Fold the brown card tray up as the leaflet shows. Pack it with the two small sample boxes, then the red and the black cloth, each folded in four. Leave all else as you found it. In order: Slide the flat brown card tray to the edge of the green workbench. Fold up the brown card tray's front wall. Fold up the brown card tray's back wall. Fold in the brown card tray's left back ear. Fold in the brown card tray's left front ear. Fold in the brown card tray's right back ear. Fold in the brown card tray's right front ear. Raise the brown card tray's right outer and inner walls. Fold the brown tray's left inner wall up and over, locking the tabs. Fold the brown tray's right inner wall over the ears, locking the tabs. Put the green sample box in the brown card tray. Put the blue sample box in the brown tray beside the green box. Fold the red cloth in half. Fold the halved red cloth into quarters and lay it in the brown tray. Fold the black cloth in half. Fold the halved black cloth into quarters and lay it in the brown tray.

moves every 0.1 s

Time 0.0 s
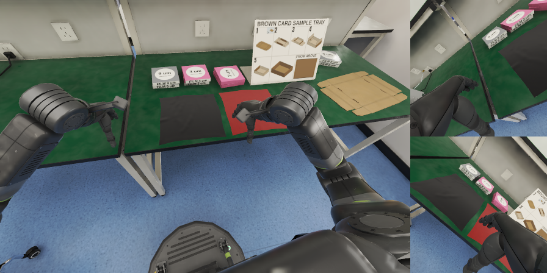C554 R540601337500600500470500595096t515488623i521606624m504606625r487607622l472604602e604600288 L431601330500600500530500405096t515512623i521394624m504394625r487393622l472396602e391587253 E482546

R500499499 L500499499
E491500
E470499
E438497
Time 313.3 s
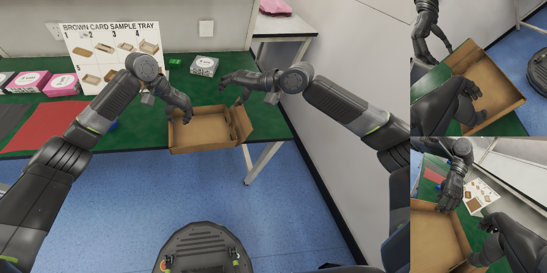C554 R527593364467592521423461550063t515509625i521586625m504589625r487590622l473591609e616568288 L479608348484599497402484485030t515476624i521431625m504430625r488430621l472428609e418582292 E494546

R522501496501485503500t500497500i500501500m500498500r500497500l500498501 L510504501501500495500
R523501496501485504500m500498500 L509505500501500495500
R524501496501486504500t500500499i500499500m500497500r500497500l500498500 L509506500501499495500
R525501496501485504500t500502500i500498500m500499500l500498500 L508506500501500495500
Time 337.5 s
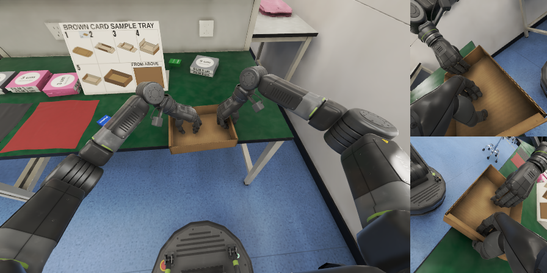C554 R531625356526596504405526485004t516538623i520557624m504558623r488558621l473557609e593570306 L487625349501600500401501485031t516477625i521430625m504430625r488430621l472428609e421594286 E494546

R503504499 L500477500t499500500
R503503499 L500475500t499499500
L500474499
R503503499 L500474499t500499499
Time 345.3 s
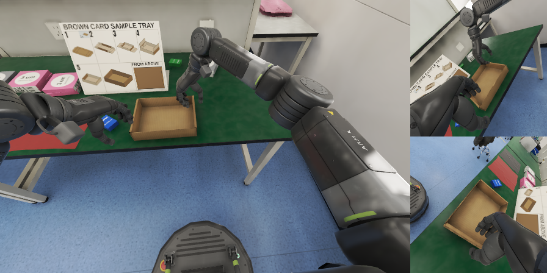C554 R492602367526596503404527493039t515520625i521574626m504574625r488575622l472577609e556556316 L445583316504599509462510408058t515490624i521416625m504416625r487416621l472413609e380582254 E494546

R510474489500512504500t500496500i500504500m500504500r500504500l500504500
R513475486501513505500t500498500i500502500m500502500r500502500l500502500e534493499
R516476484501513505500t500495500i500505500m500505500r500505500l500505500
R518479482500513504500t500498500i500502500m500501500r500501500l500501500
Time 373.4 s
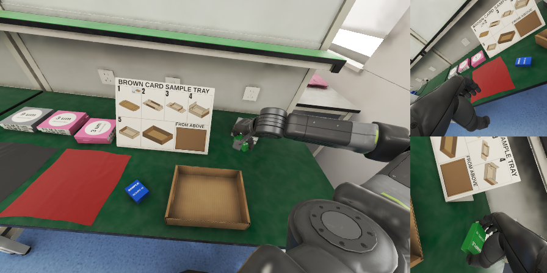C541 R551602364533592520448500586065t515507625i521587626m504587625r488586622l472584609e619543301 L407587267498600510520510403058t515490624i521416625m504416625r487416621l472413609e388586180 E460535

R497499506 B501507491
R496499507500498499500 B501507491
R496499508500498500500 B501509491
R497498509500497500500 B501510490
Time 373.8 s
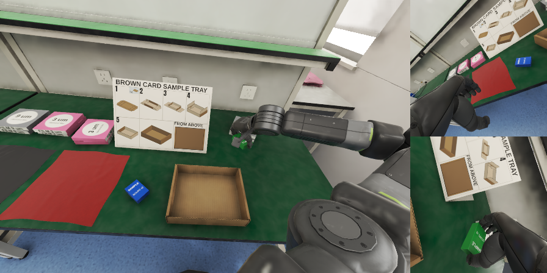C541 R550602366533592520446501584065t515507625i521587626m504587625r488586622l472584609e618544303 L407587267498600510520510403058t515490624i521416625m504416625r487416621l472413609e388586179 E460535

R495498508 B501510489
R495498508501497500500 B501510488
R495500509500497500500 B501511487
R495499510500497500500t499514499m499496500r499498499 B502511486
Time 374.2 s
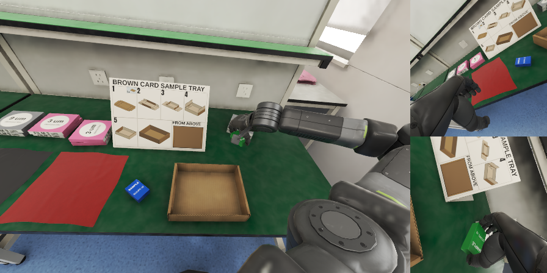C541 R549602370532592522443500582065t515507625i521587626m504587625r488586622l472584609e617545305 L407587267498600510520510403058t515490624i521416625m504416625r487416621l472413609e388586180 E460535

R494499511500497500500 B502512486
R494499511501497500500 B502513486
R494499512501497500500 B501514485
R493498511500497500500i501492500r501498500 B501513484
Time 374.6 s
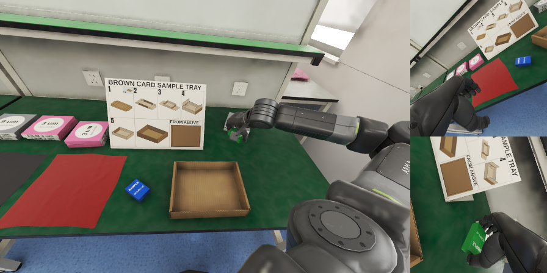C541 R547602375531592523440500580065t515507624i521587626m503587625r487585621l472584609e616546308 L407587267498600510520510403058t515490624i521416625m504416625r487416621l472413609e388586179 E460535

R493498511500496500500 B502514484
R493499512500496500500 B502514483
R492499513500496500500 B502515483
R492499513500496500500 B502515482
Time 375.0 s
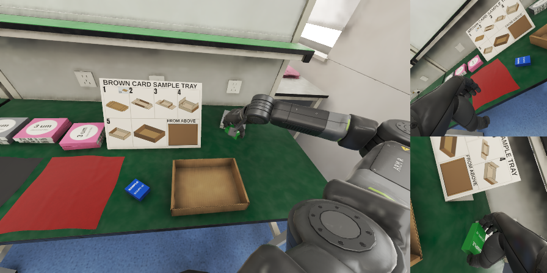C541 R544602380530592524436500577065t514507624i522587626m504587625r487585621l472584609e613548311 L407587267498600510520510403058t515490624i521416625m504416625r487416621l472413609e388586179 E460535

R492498512501496500500 B502516482
R491499513501496500500 B502516482
R491499513500496500500 B502516482
R491499513500496500500 B502516481
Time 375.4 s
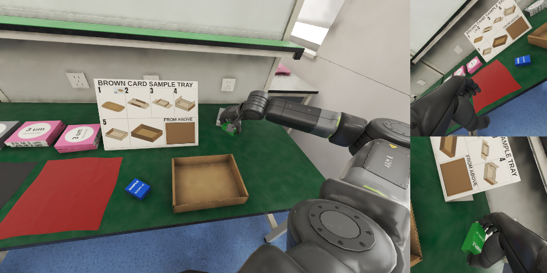C541 R540602385529592526432500573065t514507624i522587626m504587625r487585621l472584609e610550315 L407587267498600510520510403058t515490624i521416625m504416625r487416621l472413609e388586180 E460535

R491499513500496500500t501514500i499492500m500495500 B502517480
R490498513501496500500 B502517480
R489498513501496500500 B502518480
R489498513500495500500 B502518480
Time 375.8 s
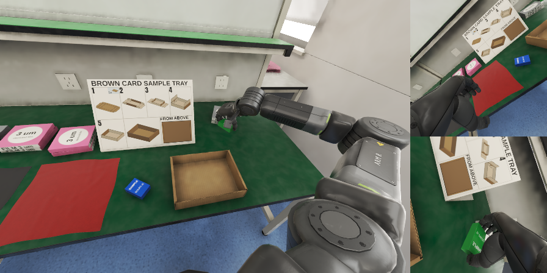C541 R537602391527592528428500569065t515507625i522587626m504587626r487584621l472584609e607552319 L407587267498600510520510403058t515490624i521416625m504416625r487416621l472413609e388586179 E460535

R489498513500495500500 B502518480
R489498514500495500500 B503517480
R489499513500496500500 B503517480
R488499514501496500500 B502518480
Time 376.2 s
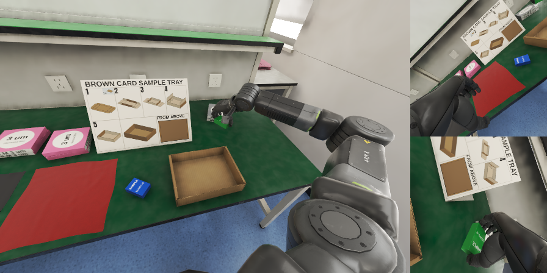C541 R532602396525592529423501564065t515507625i522587626m504587626r487584621l472584609e603555323 L407587267498600510520510403058t515490624i521416625m504416625r487416621l472413609e388586179 E460535

R488499513501496500500 B502518479
R488497512501495500500 B502518479
R488498512500495501500 B502518479
R488499512500495500500e487502510 B502518480
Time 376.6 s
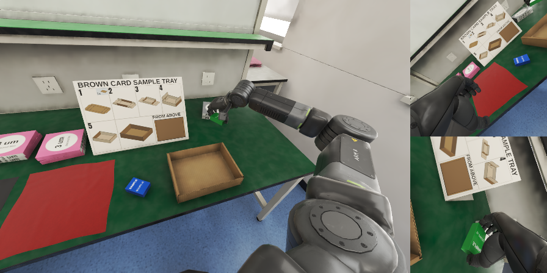C541 R528602402523592531419500559065t515507625i522587626m504587626r487584621l472584609e598557326 L407587267498600510520510403058t515490624i521416625m504416625r487416621l472413609e388586179 E460535

R488498511500496500500e487500510 B503517480
R487498511501496500500 B503517480
R487499512500496500500 B502518480
R487498511500496500500 B502518480
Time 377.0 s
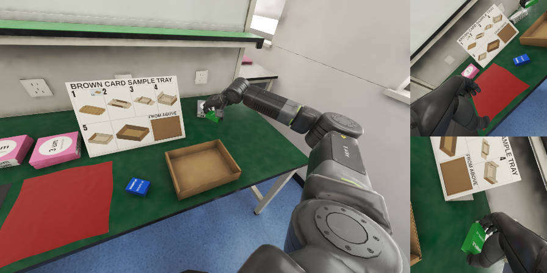C541 R523602407522592532416501555065t515507625i522587626m504587626r487584621l472584609e593558330 L407587267498600509520510403058t515490624i521416625m504416625r487416621l472413609e388586179 E460535

R488497510500496500500 B502517480
R488498510501496500500 B502516481
R488499510501496500500 B502516482
R487499509501496501500 B502516482
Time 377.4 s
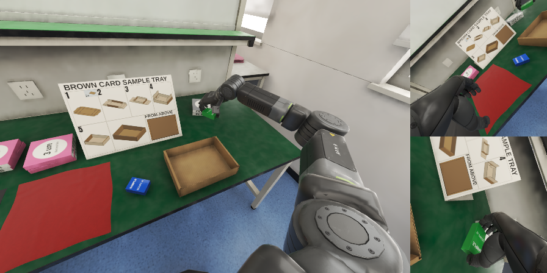C541 R517602411520592534413501550065t515507625i522587626m504587626r487584621l472584609e588559333 L407587267498600510520510403058t515490624i521416625m504416625r487416621l472413609e388586179 E460535

R488498509500496500500 B502516481
R488498508500496500500 B502516482
R489498508500496500500 B502516482
R488499508500496500500 B502515483
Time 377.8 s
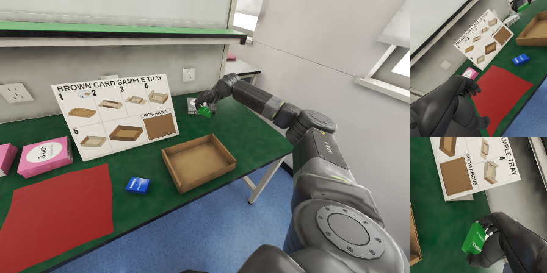C541 R513602415518592534411500545065t515507625i522587626m504587626r487584621l472584609e583560336 L407587267498600510520510403058t515490624i521416625m504416625r487416621l472413609e388586179 E460535

R488498508500496500500 B502514483
R488498507501496500500 B502514484
R489498506501497500500 B501514485
R489498506500497500500 B501513485
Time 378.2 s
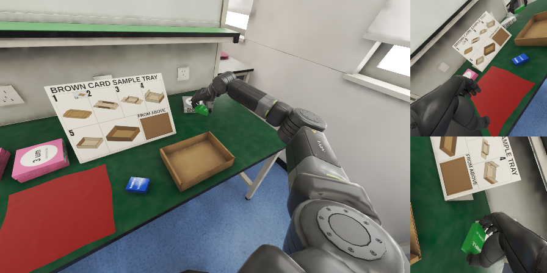C541 R508602418516592536409500541065t515507625i522587626m504587626r487584621l472584609e577561338 L407587267498600510520510403058t515490624i521416625m504416625r487416621l472413609e388586179 E460535

R490498505500497500500 B502512486
R491499506500497500500 B502512486
R490500506500497500500 B501512487
R490498505500497500500 B501511487
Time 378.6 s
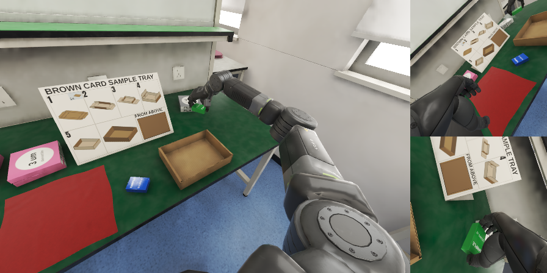C541 R504602421515592536407501537065t515507625i522587626m504587626r487584621l472584609e572562340 L407587267498600510520510403058t515490624i521416625m504416625r487416621l472413609e388586179 E460535

R491497504501497500500 B501510488
R492498504 B501510489
R493499504500498501500t502514499m501495499r499498501 B501509490
R493498503500498501500 B501508490
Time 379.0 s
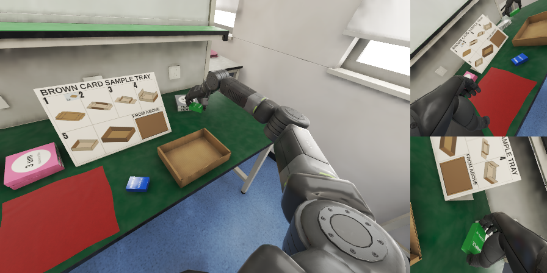C541 R501602423514592536406500534065t515507625i522587626m504587626r487584621l472584609e568562341 L407587267498600510520510403058t515490624i521416625m504416625r487416621l472413609e388586179 E460535

R493498503500498500500 B501508491
R494498502501498500500 B501507492
R494498502 B501506493
R495499502500499500500t499514499r501499500 B501506493
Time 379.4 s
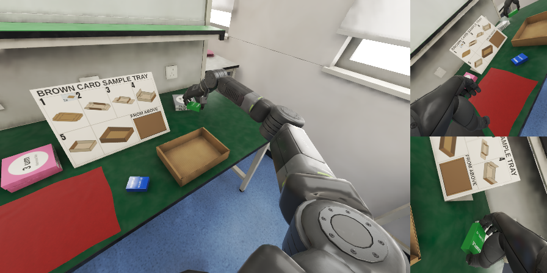C541 R498602425512592537405500531065t517507625i522587626m504587626r486583622l472584609e565563342 L407587267498600510520510403058t515490624i521416625m504416625r487416621l472413609e388586179 E460535

R496499502500499500500 B501506494
R496498501500499500500 B500505495
R497498500 B500504496
R498498500500499500500 B500503496
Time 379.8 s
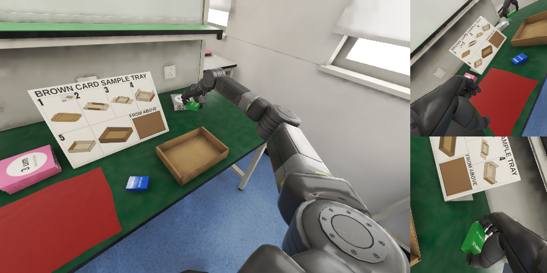C541 R496602425512592537405500530065t516507624i522587626m504587626r487583622l472584609e563563342 L407587267498600510520510403058t515490624i521416625m504416625r487416621l472413609e388586179 E460535

hold
R499499500 B500501498
hold
hold
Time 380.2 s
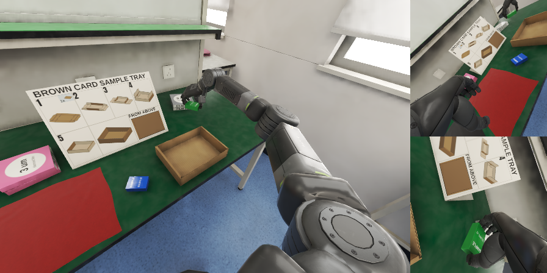C541 R496602426512592537404500529065t516507624i522587626m504587626r487583622l472584609e562563342 L407587267498600510520510403058t515490624i521416625m504416625r487416621l472413609e388586179 E460535

R499498499
hold
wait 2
E506502
E528510
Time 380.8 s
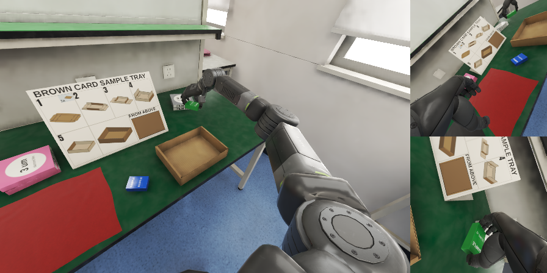C541 R497602426512592537405500530065t516507624i522587626m504587626r487583622l472584609e562562342 L408587267498600510520510402058t515490624i521416625m504416625r487416621l472413609e388586180 E460536

E557519
E580526
E582527
Rt498514499 E561520
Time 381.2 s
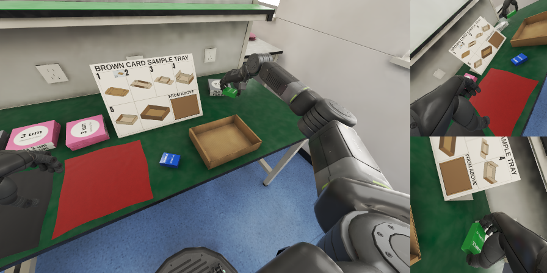C548 R550600421521592532416500555065t516507624i522587626m504587626r487583622l472584609e590560323 L421585293500600510493510401058t515490624i521416625m504416625r487416621l472413609e379584214 E476541

hold
hold
hold
hold
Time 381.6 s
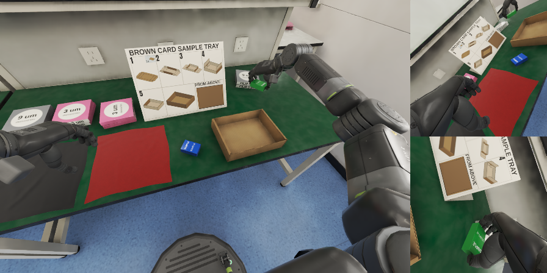C551 R572599415525592530423500564065t514507624i522586626m504587626r487584622l472584609e600560313 L429584302502600510481510402058t515490624i521416625m504416625r487416621l472413609e377583229 E483543

Rt501514499m499495499
hold
hold
R500498492500502500500
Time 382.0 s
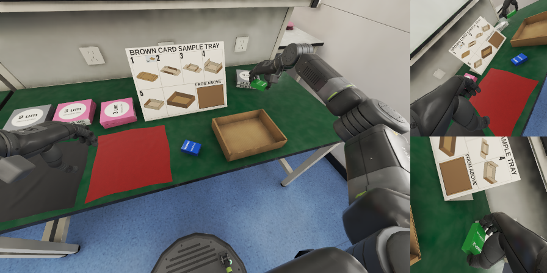C551 R572599415525592530423500564065t515507624i522586626m504587625r487584622l472584609e600560313 L429584302502600510481510402058t515490624i521416625m504416625r487416621l472413609e377583229 E483543

R500498483500504500500
R500499470500508500500
R500500460500511500500
R499501457500512500500
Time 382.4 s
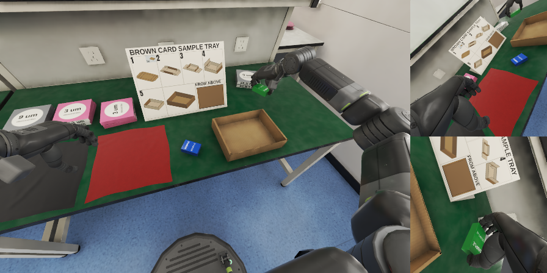C551 R572599403528592527431500573065t515507624i522586626m504587625r487584622l472584609e609560306 L429584302502600510481510402058t515490624i521416625m504416625r487416621l472413609e377583229 E483543

R499502457500513500500
R498503461500513500500
R498504464500513500500
R497505468499513501500
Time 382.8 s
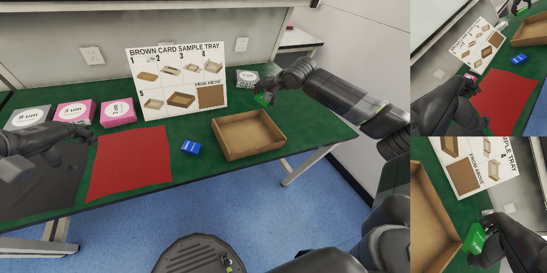C551 R572601388533592522445499583065t515507624i522586626m504587625r487584622l472584609e618559298 L429584303502600510481510402058t515490624i521416625m504416625r487416621l472413609e377583229 E483543

R497506470499513501500
R497507473500514500500
R496508475500513500500
R495512477500512500500
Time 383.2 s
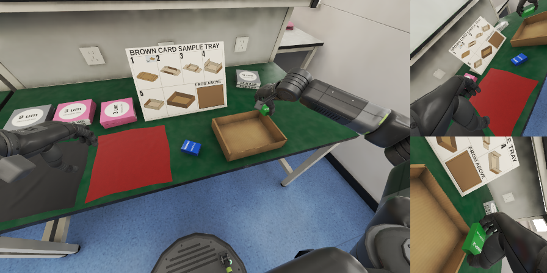C551 R571604378535592516460499592065t515507624i522586626m504587625r487584622l472584609e621559294 L429584303502600510481510402058t515490624i521416625m504416625r487416621l472413609e377583229 E483543

R495518479499510500500t502514500i499492500
R496526485499507499500
R497531491499504500500e497507502
R498529496500502500500e498504502
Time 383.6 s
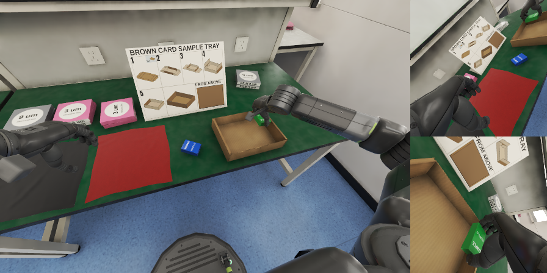C551 R569615373537592512469500595065t516507624i521587626m503587625r487583622l472584609e621562294 L429584303502600510481510402058t515490624i521416625m504416625r487416621l472413609e377583229 E483543

R500523498e498504501
R500512499t499514499
R500505498
hold
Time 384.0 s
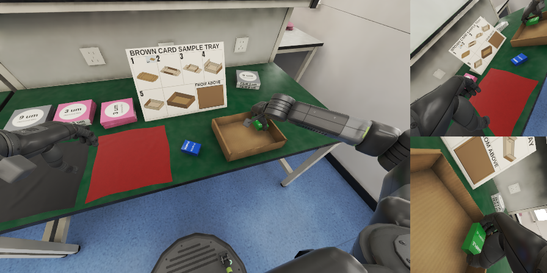C551 R569620373537592512469500595065t516507624i521587626m503587625r487583622l472584609e620563294 L429584303502600510481510402058t515490624i521416625m504416625r487416621l472413609e377583229 E483543

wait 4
R501498499
hold
hold
R500498499
hold
Rt498514500m501496500r501499500
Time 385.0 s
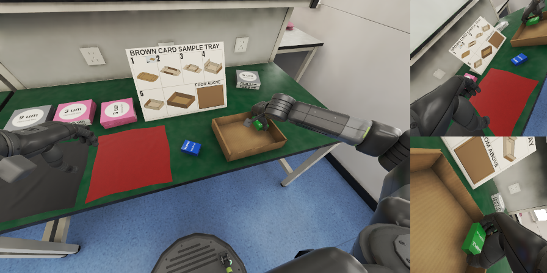C551 R569620373537592512469500595065t516507624i521587626m503587625r487583622l472584609e620563294 L429584303502600510481510402058t515490624i521416625m504416625r487416621l472413609e377583229 E483543

R500499499
R500501499
R500504499
R499505499t501514499m500495499
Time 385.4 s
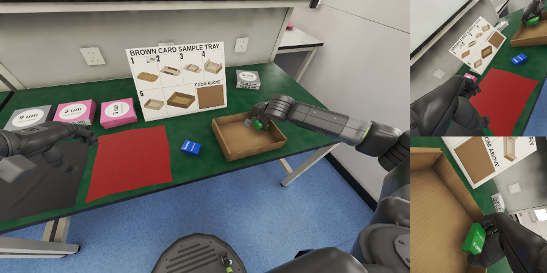C551 R570621373537592512469500595065t514507625i521587626m504587626r488584622l472584609e620563294 L429584303502600510481510402058t515490624i521416625m504416625r487416621l472413609e377583229 E483543

R499505499
R499505499
R500505499
R500505499
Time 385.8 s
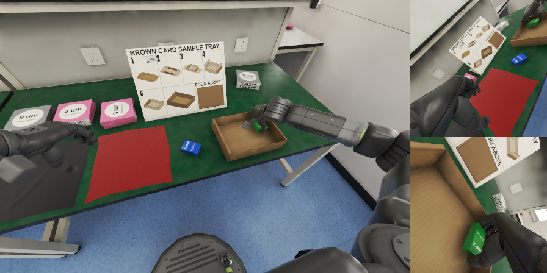C551 R569624373537592512469500595065t514507624i521587626m504587626r488583622l472584609e620564295 L429584303502600510481510402058t515490624i521416625m504416625r487416621l472413609e377583229 E483543

R500505499
R499505499
R500505499t502514499
R500504499
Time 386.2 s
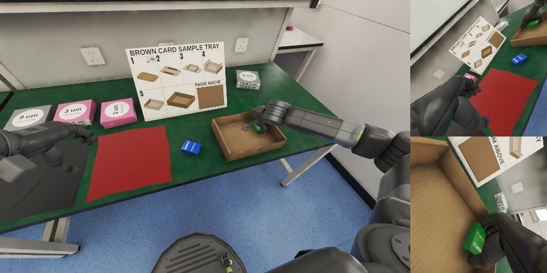C551 R569626373537592512469500595065t515507624i521587626m504587626r488583622l472584609e619565295 L429584303502600510481510402058t515490624i521416625m504416625r487416621l472413609e377583229 E483543

R500503499
R500502499
R500499499
hold
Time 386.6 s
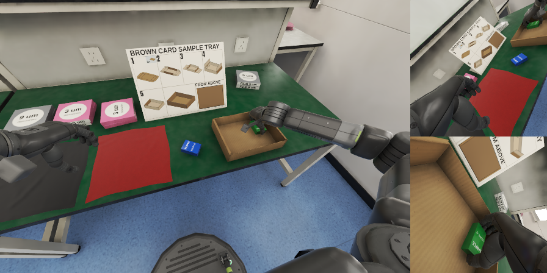C550 R569627373537592513469499595065t516507624i521587626m504587625r488583622l472584609e619566295 L429584303502600510481510402058t515490624i521416625m504416625r487416621l472413609e377583229 E483543

hold
hold
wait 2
Rt499513500
Rt500506500i500497500m500498500
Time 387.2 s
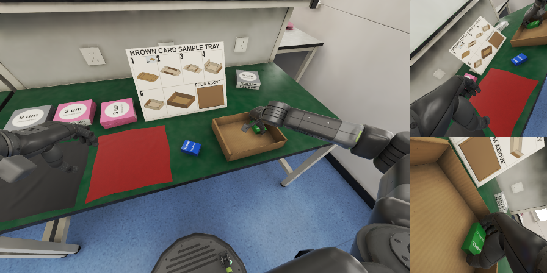C551 R569627373537592512469500595065t516507624i521587626m504587625r488583622l472584609e619566295 L429584303502600510481510402058t515490624i521416625m504416625r487416621l472413609e377583229 E483543

Rt500499500i500501500m500501500r500501500
Rl500501500
Rt500499500i500502500m500502500r500502500l500502500
Rt500498500i500502500m500502500r500503500l500503500
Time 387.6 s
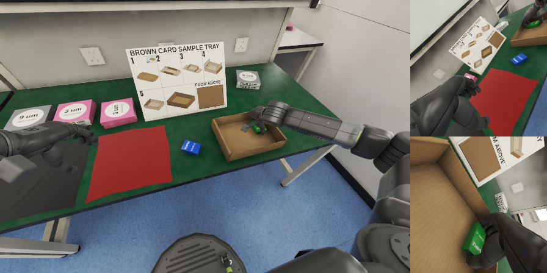C551 R569627373537592512469500595068t516505624i521589626m504589626r487584622l472585609e619566295 L429584303502600510481510402058t515490624i521416625m504416625r487416621l472413609e377583229 E483543

Rt500496500i500504500m500504500r500505500l500504500
Rt500494500i500505500m500504500r500510500l500509498
Rt500496500i500503500
R500498499m500502500
